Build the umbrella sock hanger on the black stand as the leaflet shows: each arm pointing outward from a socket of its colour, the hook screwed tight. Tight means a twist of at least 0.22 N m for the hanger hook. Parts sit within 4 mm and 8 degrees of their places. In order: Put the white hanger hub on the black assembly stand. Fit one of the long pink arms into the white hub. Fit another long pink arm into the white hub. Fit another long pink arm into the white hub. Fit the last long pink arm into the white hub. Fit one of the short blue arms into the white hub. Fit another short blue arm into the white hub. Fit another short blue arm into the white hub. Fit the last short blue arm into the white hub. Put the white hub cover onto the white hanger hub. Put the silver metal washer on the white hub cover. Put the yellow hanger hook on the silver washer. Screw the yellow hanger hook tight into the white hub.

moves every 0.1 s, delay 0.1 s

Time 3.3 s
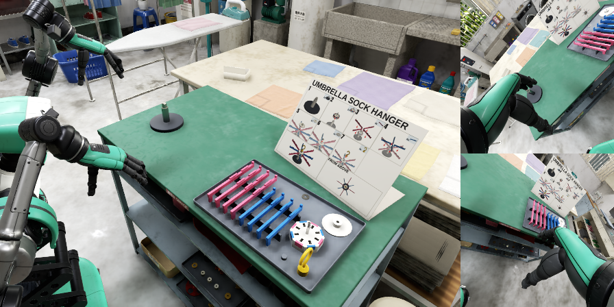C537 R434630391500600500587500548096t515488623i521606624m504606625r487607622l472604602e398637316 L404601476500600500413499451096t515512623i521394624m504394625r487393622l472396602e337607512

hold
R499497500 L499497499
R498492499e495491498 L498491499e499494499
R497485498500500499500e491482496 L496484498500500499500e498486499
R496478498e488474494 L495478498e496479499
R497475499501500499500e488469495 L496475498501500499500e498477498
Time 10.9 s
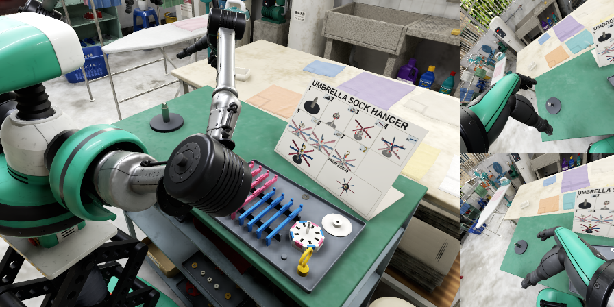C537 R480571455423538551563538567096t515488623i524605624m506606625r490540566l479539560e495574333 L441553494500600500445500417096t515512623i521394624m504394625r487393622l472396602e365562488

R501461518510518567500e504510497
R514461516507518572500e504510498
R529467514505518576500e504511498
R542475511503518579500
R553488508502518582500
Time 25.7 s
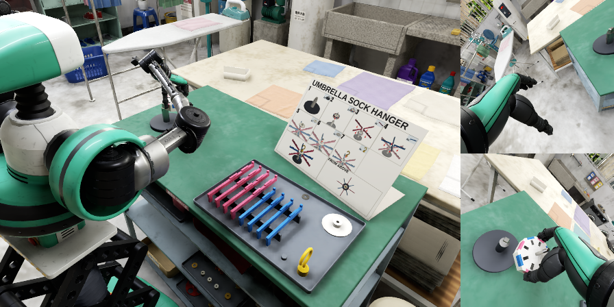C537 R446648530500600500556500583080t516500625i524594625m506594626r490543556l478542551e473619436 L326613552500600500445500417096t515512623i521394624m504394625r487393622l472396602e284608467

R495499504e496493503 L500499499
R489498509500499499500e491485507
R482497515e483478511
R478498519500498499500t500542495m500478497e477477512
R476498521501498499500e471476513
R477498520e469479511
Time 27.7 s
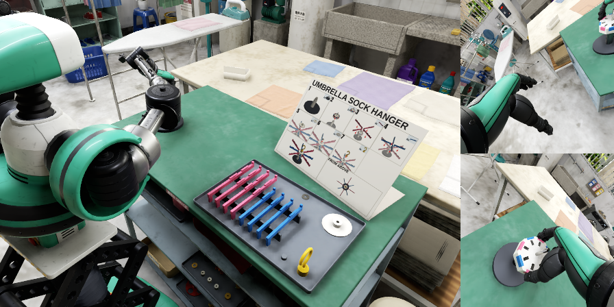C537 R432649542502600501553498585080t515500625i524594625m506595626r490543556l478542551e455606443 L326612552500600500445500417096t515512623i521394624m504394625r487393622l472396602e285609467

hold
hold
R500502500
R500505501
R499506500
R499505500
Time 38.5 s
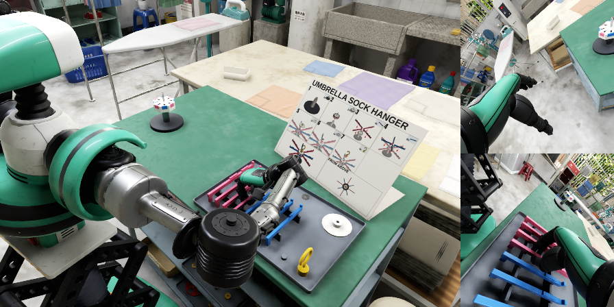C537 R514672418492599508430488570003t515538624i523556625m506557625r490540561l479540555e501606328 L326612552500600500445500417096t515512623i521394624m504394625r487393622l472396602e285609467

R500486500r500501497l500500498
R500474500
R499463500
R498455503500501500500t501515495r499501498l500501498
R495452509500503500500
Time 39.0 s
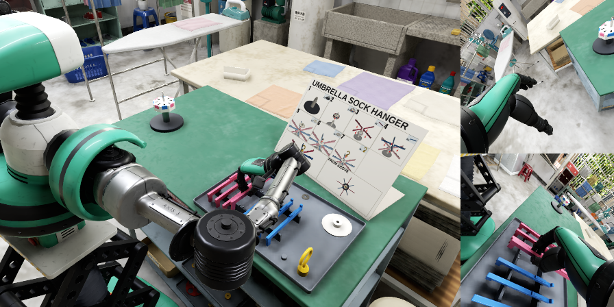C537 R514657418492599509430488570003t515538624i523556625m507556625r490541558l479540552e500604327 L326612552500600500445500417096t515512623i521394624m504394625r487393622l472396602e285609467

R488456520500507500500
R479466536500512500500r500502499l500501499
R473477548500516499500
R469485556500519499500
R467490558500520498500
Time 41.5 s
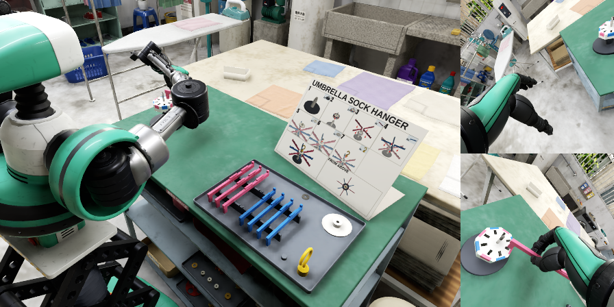C537 R450641531510599500553494585003t515538624i523556626m507556625r490543556l478541551e475600436 L326612552500600500445500417096t515512623i521394624m504394625r487393622l472396602e285609467

hold
hold
hold
R502504500
R503507501
R503509501
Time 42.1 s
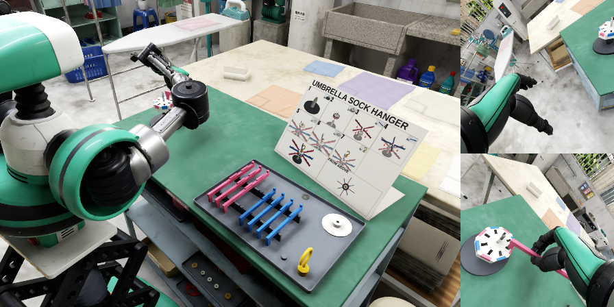C537 R450642531510599500552494585003t515538624i523556626m507556625r490543556l478541551e476601436 L326612552500600500445500417096t515512623i521394624m504394625r487393622l472396602e285609467

R502508501
R501506501
R501504500
R500503500
R500504499
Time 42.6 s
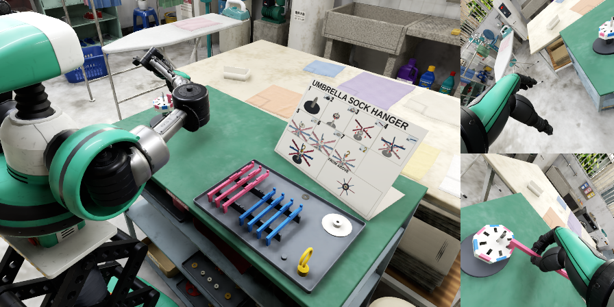C537 R451646532510599500552494585003t515538624i523556625m507556625r490543556l478541551e476602436 L326612552500600500445500417096t515512623i521394624m504394625r487393622l472396602e285609467

R499503499500501499500
R498503499501501498500
R498503499503500498500
R499504498503500499500
R500503498
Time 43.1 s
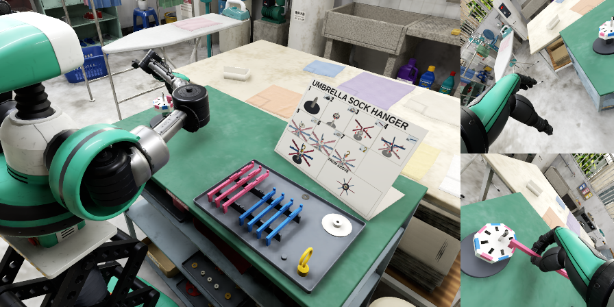C537 R451648532512599503553491584003t515538624i523556625m507556625r490543556l478541551e477603435 L326612552500600500445500417096t515512623i521394624m504394625r487393622l472396602e285609467

R500501500501500500500
hold
hold
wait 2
R500501500
R501501500499500501500
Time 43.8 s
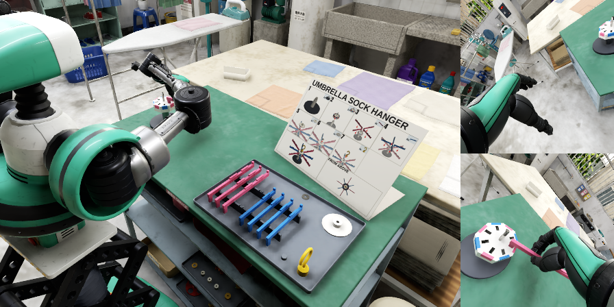C537 R451648532512599504553490584003t515538624i523556625m507556625r490543556l478541551e477603435 L326612552500600500445500417096t515512623i521394624m504394625r487393622l472396602e285609467

R501502500
R501501500499499501500
R500502500500499501500
R501503500
R500506500500500501500
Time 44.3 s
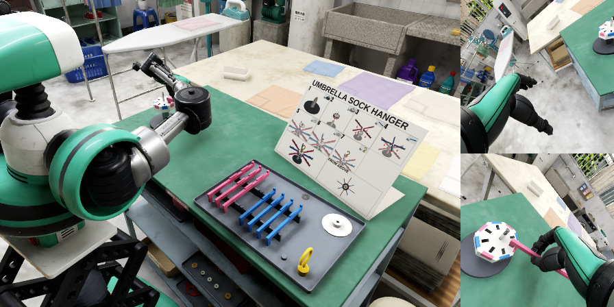C537 R451649532510599503552492585003t515538624i523556625m507556625r490543556l478541551e477604435 L326612552500600500445500417096t515512623i521394624m504394625r487393622l472396602e285609467

R501509500
R500509500
R500506500
hold
hold
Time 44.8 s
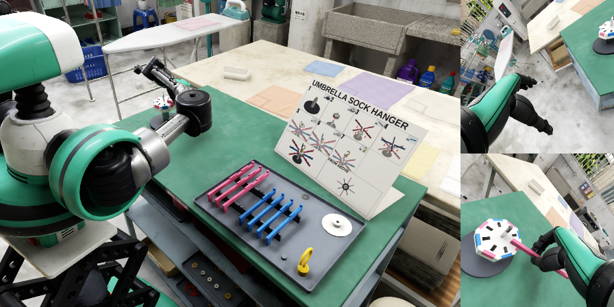C537 R451653532510599503552492585003t514538624i523556625m507556625r490543556l478541551e477606435 L326612552500600500445500417096t515512623i521394624m504394625r487393622l472396602e285609467

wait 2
Li501500500r500508501l500501501
Li502500500m501500500r500538496l502520507
Lm502500500r502563471l505552499
Li502500500r502554450l507563471
Lr502528451l505543452
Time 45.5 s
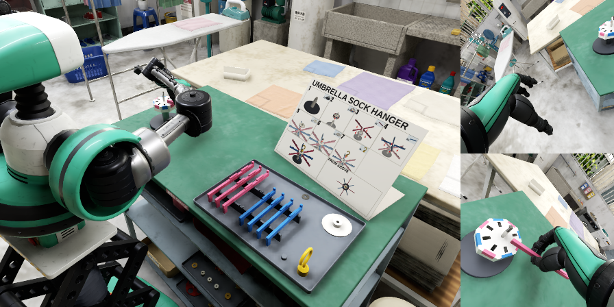C537 R451653532510599503552492585003t514538624i523556625m507556625r490543556l478541551e477606435 L326612552500600500445500417096t515512623i523394624m506394625r489455595l477447601e285609467

Lr501505472l502514460
Ll500500484
Ll501500498
Rt501508498i500497499m499496498 Lt500495501i500509501m500506500r500500498l501500497
Rt501500500i500499500m500499500 Lt500489501i500514501m500511500
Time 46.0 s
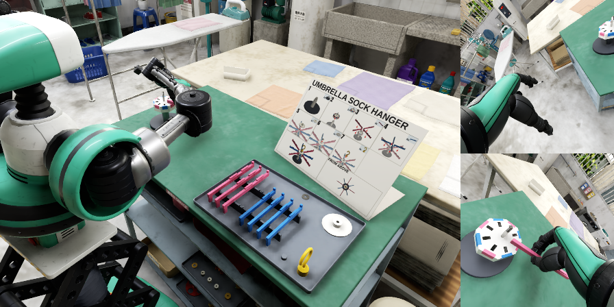C537 R451653532510599503552492585003t514538624i523556625m507556625r490543556l478541551e477606435 L326612552500600500445500417096t515512623i524395624m506394625r490460567l479462563e285609467

Rt500499500i500501500m500501500 Lt500489501i500514500m500512500r500500499
Rt500499500i500502500m500502500 Lt500487500i500511500m500512500
Rt500499500i500503500m500503500 Lt500488500i500512500m500512500
Rt500498500i500503500m500503500 Lt500487500i500513500m500512500
Rt501495500i500505500m500505500r500498504l500500502 Lt500487500i500512500m500512500
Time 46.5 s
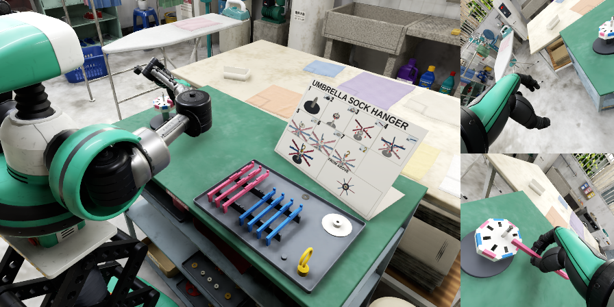C537 R451653532510599503552492585009t514535625i524559626m506559626r490543556l478541551e477606435 L326612552500600500445500417064t515494624i524417625m506413625r490460566l479461560e285609467

Rr500499503l500499503 Lt500488500i500512500m500512500
Rr500498507l501498506 Lt500490500i500512500m500512500
Rr500500504l500499503 Lt500491500i500511500m501512500
Rr500500504l500500502 Lt500491500i500505500m501511500
Rr500500502l500500502 Lt500491500i500503500m500505500
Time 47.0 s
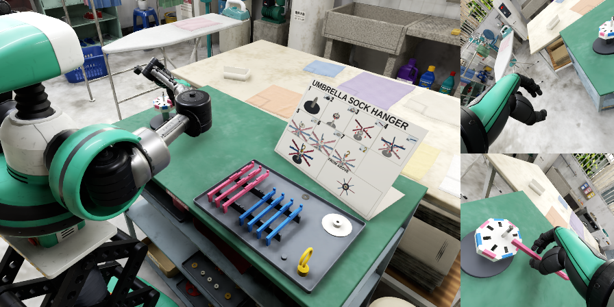C537 R451653532510599503552492585017t515531625i524563626m506563626r490541562l478540556e477606435 L326612552500600500445500417029t515477624i524435626m506431625r490460566l479461559e285609467

Rr500500502 Lt500497500m500504500
Rr500500502 Lt500496500
Rr500500502l500500502 Lt500496499i499503499m500504499r500500499
Rr500499501 Lt500498500i500501500m500501500r500500501
Rr500499501l501500501 Lr500500501
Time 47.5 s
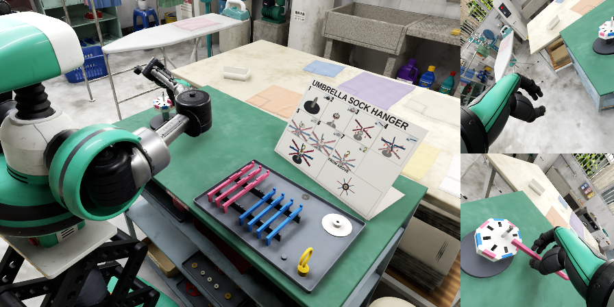C537 R451653532510599503552492585018t515531625i524563626m506563626r490541565l478540558e477606435 L326612552500600500445500417017t515469624i523438625m506438625r490460566l479461559e285609467

Li500499500m500499500
R500494499l501499501 L504501497500501500500m500499500
R500485499 L512502491500503500500
R501472498e501484499 L524505483501507500500r500500499
R503461496 L535507475501510500500
R508457487 L544510468501513499500
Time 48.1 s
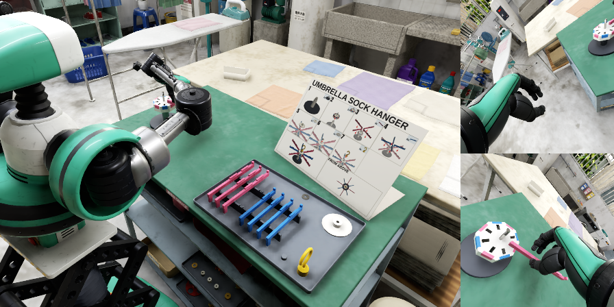C537 R451646531510599503552492585018t515531625i524563626m506563626r490540566l479539560e478601435 L333614548500600501440500420018t515470624i523437625m506437625r490460566l479461559e284610465

R516460475500501500500 L550511464500515499500
R525469462500502501500 L553512462500516499500
R531480452499502501500e540491465 L554512462501516499500e502502501
R535489446499502501500e543495457 L554512462501516499500e504501504
R536492444499502501500e540498452 L554511462500517498500e503498510
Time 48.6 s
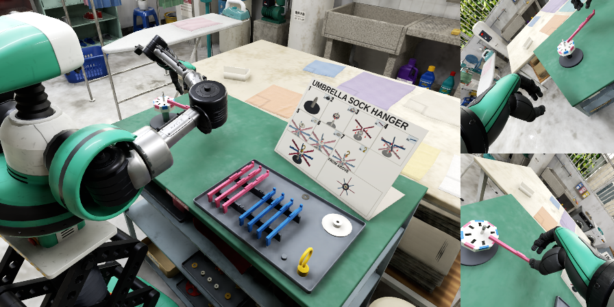C537 R462630515509600503554492584018t515531625i524563626m506563626r490540566l479539560e495595420 L358620530501600502421502439018t515470624i523437625m506437625r490460566l479461559e283611465

R536493444499503502500e536502450 L553513462500517498500
R535492444e531503448 L553512462500516498500
R535493444498502501500e527504445 L553513462500516499500
R536493444498502501500e522502442 L554512462500516499500
R536493444498503502500 L554512463500516498500
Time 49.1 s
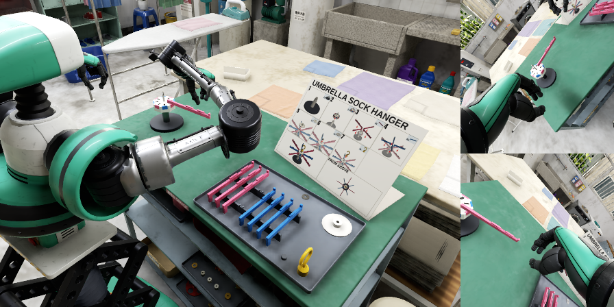C537 R480626487507600503557494582018t515531625i524563626m506563626r490540566l479539560e511596393 L385626511503600502407503463018t515470624i523437625m506437625r490460566l479461559e288607474

R536493444 L554512463500516498500
R535493444499502501500 L553512463500517498500
R535493444499502501500 L554512462500517498500
R535493444499503502500 L554512462500516498500e542481532
R536493445 L554512463500516498500e547482531
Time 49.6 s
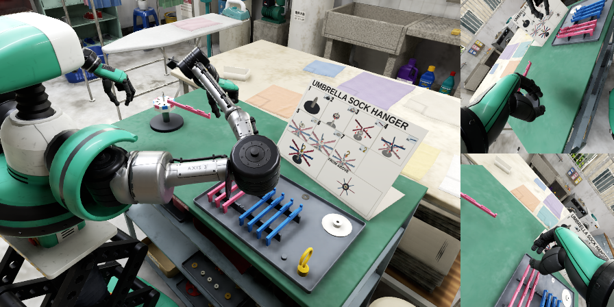C537 R498622460505600502561495579018t515531625i524563626m506563626r490540566l479539560e514600361 L413633492505600500400505492018t515470624i523437625m506437625r490460566l479461559e305598490

R536493445499502501500 L554511463501516498500e553484529
R535493445499502501500 L554512463500516498500e558487525
R535492445499503501500 L554511463500516498500e562490521
R535493445499503502500 L554513463500516498500e564495516
R535492445 L555512463500516498500e566499511
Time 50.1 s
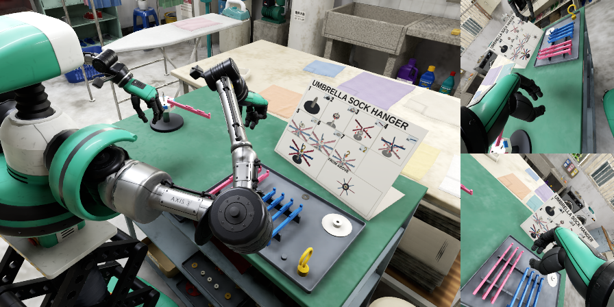C537 R518618429503600501564498576018t515531625i524563626m506563626r490540566l479539560e503604332 L443640471507600498403507522018t515470624i523437625m506437625r490460566l479461559e335591502

R535491445499502501500 L555512463500516498500e567501505
R535491445499502501500 L555512463499516497500e566504499
R535493445499502501500 L554513463499516498500
R533492448500502501500e480510481 L555511464499516498500
R531493452500502501500 L555512463500516498500
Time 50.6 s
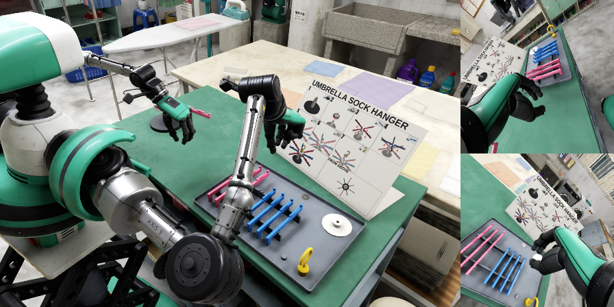C537 R535614404501600500567499575018t515531625i524563626m506563626r490540566l479539560e490608316 L467646454507600495412509546018t515470624i523437625m506437625r490460566l479461559e369595502

R525494460500502501500 L554513464500516498500
R518496470 L552515465499515498500
R511497482499501500500 L544520470499513498500e547524471
R505498493 L533526478499509498500e535522475
L520528487500506498500e521520483
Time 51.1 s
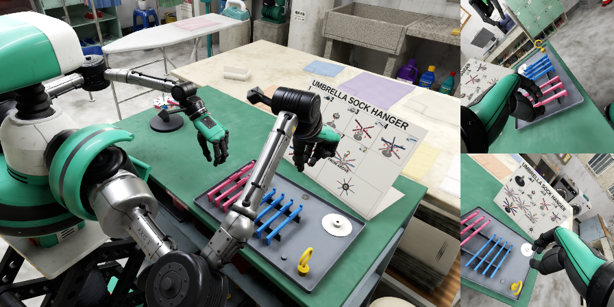C537 R545612388500600500568500573018t515531625i524563626m506563626r490540566l479539560e487610314 L493656436507599492427511568018t515470624i523437625m506437625r490460566l479461559e395606489

L510526495e508517492
L504518500e503510497
L501509501
hold
hold
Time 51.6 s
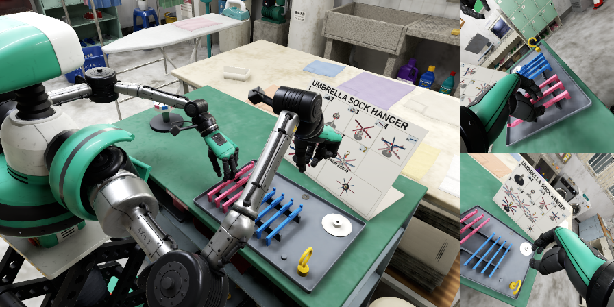C537 R545612388500600500568500573018t515531625i524563626m506563626r490540566l479539560e487610314 L496663435509599492429512569018t515470624i523437625m506437625r490460566l479461559e398611487

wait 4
L500500501
hold
hold
hold
L499506500t500498500i500499500m500501500
L499511500t500493498i500502500m500503499r500500499e500511499
L499515499500499500500t500498500i500501500m500502500r500500501e498515499
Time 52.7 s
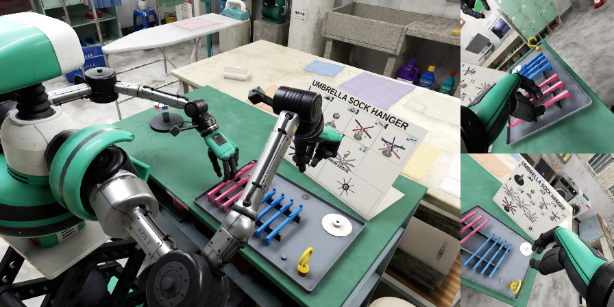C537 R545612388500600500568500573018t515531625i524563626m506563626r490540566l479539560e487610314 L496665435509599492429512569017t515469624i523437625m506437625r490460566l479461559e397613487

L499514499t500495499m500502499r500499500e499514499
L499513500t501490497i499504498m499505498r500499498l500499498
L500510500t500499500i501500500m500501500r500499500l500499500
L500505500t500505501i501500501m500499501r500500501l500500501
L500503500t500504501i500498501r500501501l500500501
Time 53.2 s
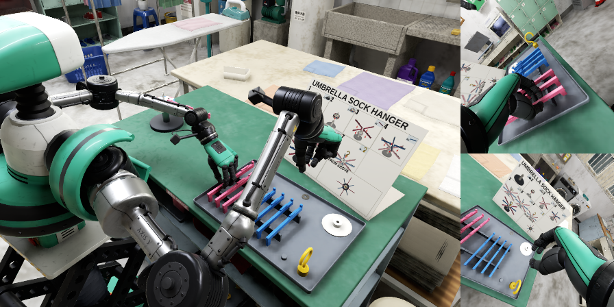C537 R545612388500600500568500573018t515531625i524563626m506563626r490540566l479539560e487610314 L496671435509599492428512569007t515462623i523439624m506440624r490459565l479461559e397618486

Lt500496499i499502499m500502499r500500498l500500499
Lt500502500i500501500m500499500r500501500l501500500
Lt500503501r500500501l500500501
Lm500498501r500500501l500500501
hold
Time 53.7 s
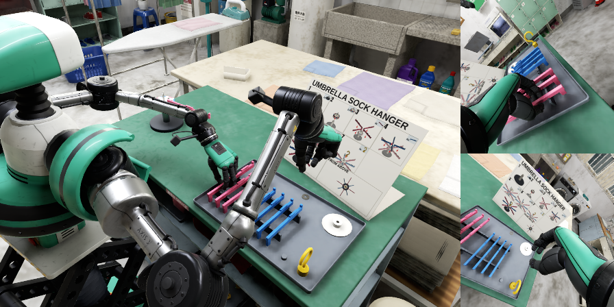C537 R545612388500600500568500573018t515531625i524563626m506563626r490540566l479539560e487610314 L496672435509599492428512569012t515467624i524439625m506440625r490460566l479461560e397618486

Lt500499500i500501500m500500501
Lt500495500i500505500m500504500
L500499500m500505500
Lt500495500i500503500m500505500
Lt500495500i499499500m500499500
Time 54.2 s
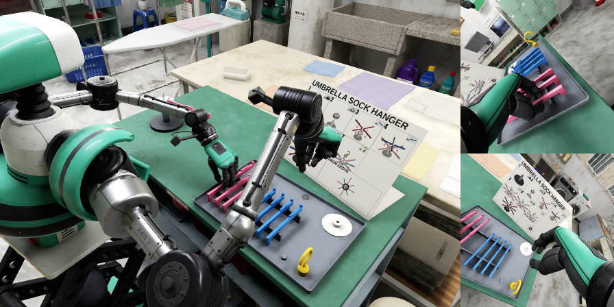C537 R545612388500600500568500573018t515531625i524563626m506563626r490540566l479539560e487610314 L496672435509599492428512569007t515464624i524442626m506442626r490460566l478461560e397618486

Lt500499499i499501499m500502499
Lt500495498i499505499m500505498
Lt501490496i499509497m499509496r500500497l501500497
Lt501486495i498511497m499510496
Li498509497r500500497
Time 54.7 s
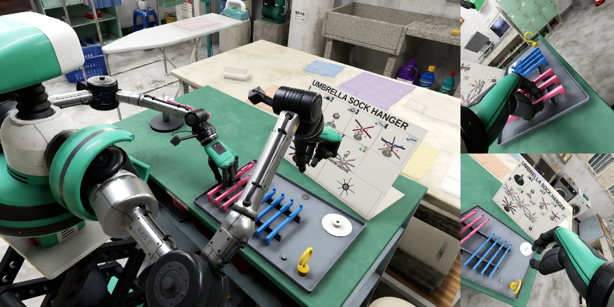C537 R545612388500600500568500573018t515531625i524563626m506563626r490540566l479539560e487610314 L496672435509599492428512569004t515462624i524443626m506443625r490460564l479461557e397618486

Lt501486495r500500497l501500498
Lr500500497l501500498
Ll500500498
L499492501r500500497l500500498
L499481501
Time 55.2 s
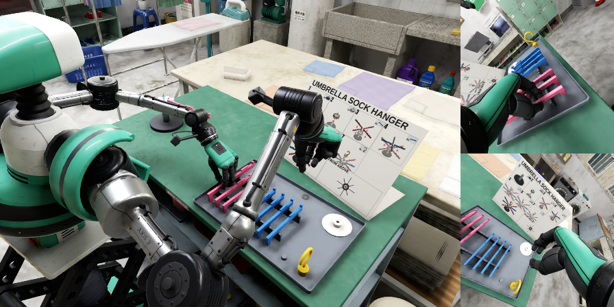C537 R545612388500600500568500573018t515531625i524563626m506563626r490540566l479539560e487610314 L496671435509599492428512569003t515461624i523443626m506443626r490460561l479461555e397618486

L499467501r500499497l500499498
L499457500
L496451503500496500500e495471507
L492451509500489500500i499508497r499499499l500499499e487465512
L483460519501478500500e473459519
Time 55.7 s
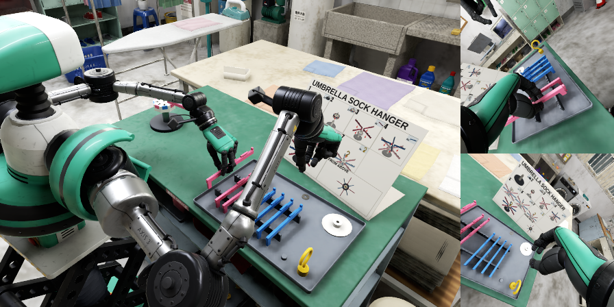C537 R545612388500600500568500573018t515531625i524563626m506563626r490540566l479539560e487610314 L495653436509599492426512566003t515462624i523444626m506444626r490459557l479460552e394606489

L475472529501468500500e463456521
L470483535501461500500r500499499l500499499
L469489537501459500500
L469492536500458501500
L469493537500458501500
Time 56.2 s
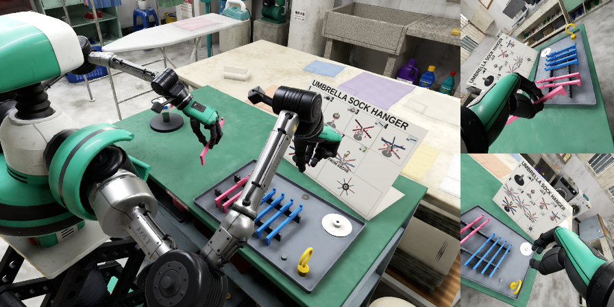C537 R544612388500600500568500573018t515531625i524563626m506563626r490540566l479539560e487610314 L481641452511599500402511513003t515462624i524444626m506444626r490458556l478458551e376586497

L470493537501458501500
L470493538501458501500e485481498
L470493538501458502500e490480495
L469493538501458503500
L469493538501458503500
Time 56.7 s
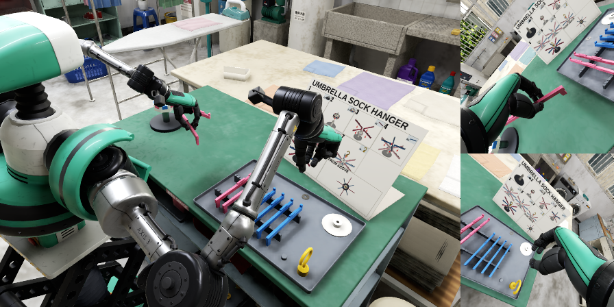C537 R545612388500600500568500573018t515531625i524563626m506563626r490540566l479539560e487610314 L465638471507599508418510444003t515462624i524444626m506444626r490458556l478458551e367577496

L469494538500458503500
L470494538500458503500e500491496
L470493538500458503500e502491495
L470493538500458503500e503494496
L469494538499458502500e502498498
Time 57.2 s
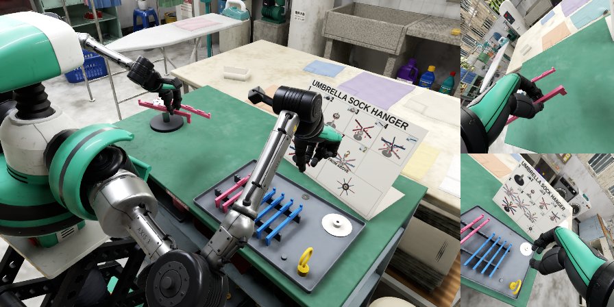C537 R545612388500600500568500573018t515531625i524563626m506563626r490540566l479539560e487610314 L449634491498600509475508403003t515462624i524444626m506444626r490458556l478458551e366573495

L469494538499458502500e501488493
L469494539498458503500e502479487
L469493538498458503500e504478485
L469493538498458502500e505490492
L470496537499459501500e503501500
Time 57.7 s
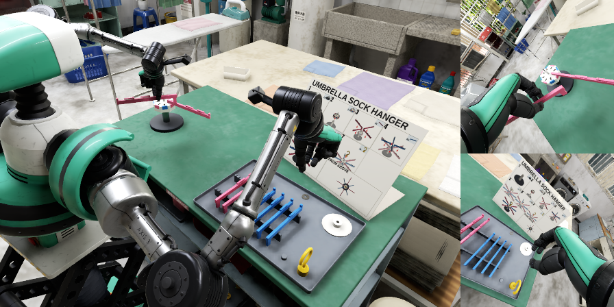C537 R545612388500600500568500573018t515531625i524563626m506563626r490540566l479539560e487610314 L433631510491600502546506411003t515462624i524444626m506444626r490458556l478458551e366566491

L471501537498461501500e503510506
L477514529498469501500e504513507
L485526519499480501500e505516508
L493529509500490501500
L498525503
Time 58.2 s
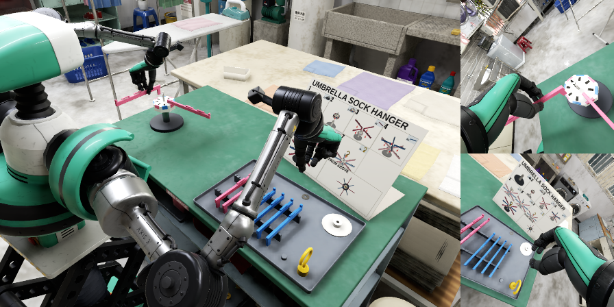C537 R545612388500600500568500573018t515531625i524563626m506563626r490540566l479539560e487610314 L422637524491599495584505447003t515462624i524444626m506444626r490458556l478458551e367573494

L500515500500499500500
hold
hold
hold
hold
L499504500
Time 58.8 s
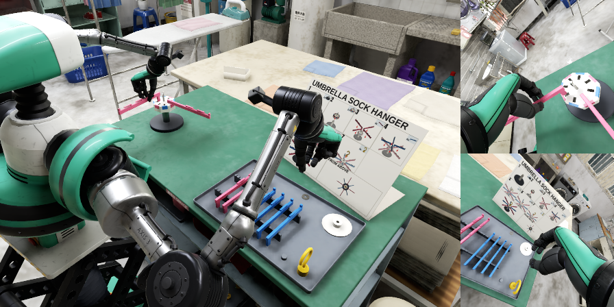C537 R545612388500600500568500573018t515531625i524563626m506563626r490540566l479539560e487610314 L422643524491599495585506448003t515462624i524444626m506444626r490458556l478458551e368574495

L499508501
L499508501
L499505501
L499503500
L500503499
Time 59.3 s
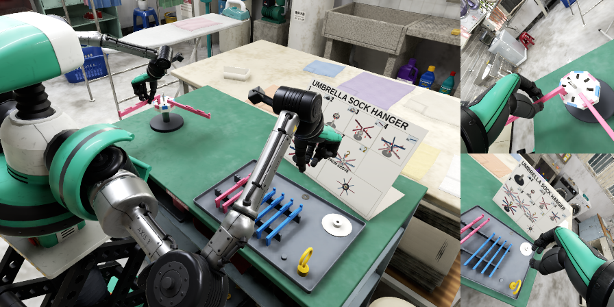C537 R545612388500600500568500573018t515531625i524563626m506563626r490540566l479539560e487610314 L421646524491599495585505448003t515462624i524444626m506444626r490458556l478458551e368576496

L501503499501500501500
L501503500502500502500
L501504499504500502500
L501505498504500501500
L500504498503500500500
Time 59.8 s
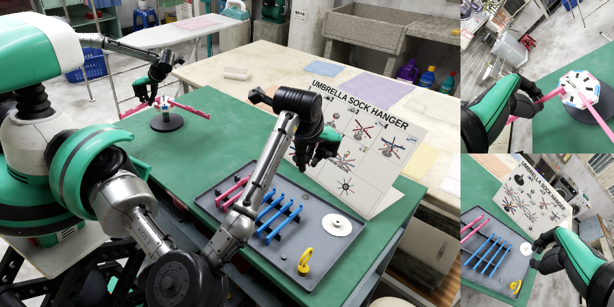C537 R545612388500600500568500573018t515531625i524563626m506563626r490540566l479539560e487610314 L422648524488599499585510449003t515462624i524444626m506444626r490458556l478458551e369576496

hold
hold
hold
L500500500
L500501500501500499500
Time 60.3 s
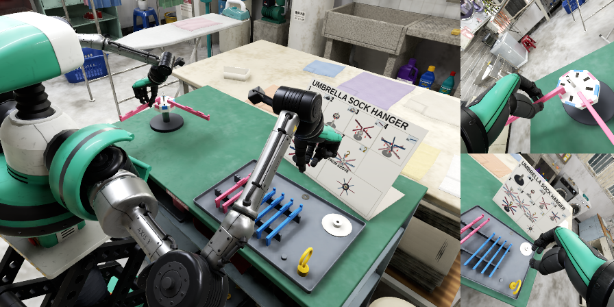C537 R545612388500600500568500573018t515531625i524563626m506563626r490540566l479539560e487610314 L422648524489599501585510449003t515462624i524444626m506444626r490458556l478458551e369576496

L499502500
L499503500501501499500
L499505500
L499508500
L500509500
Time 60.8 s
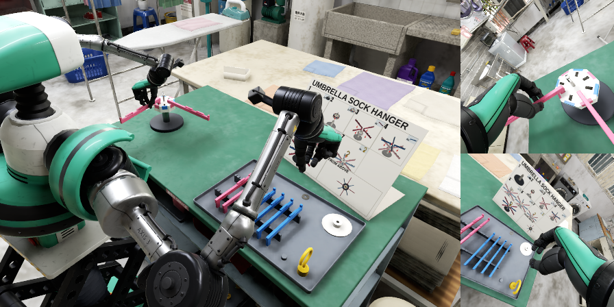C537 R545612388500600500568500573018t515531625i524563626m506563626r490540566l479539560e487610314 L421651524490599502585510448003t515462624i524444626m506444626r490458556l478458551e369577496

L500509500
L500506500
hold
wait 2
Lt501493498i499504499m500504498
Lt501500500i500500501m500501500
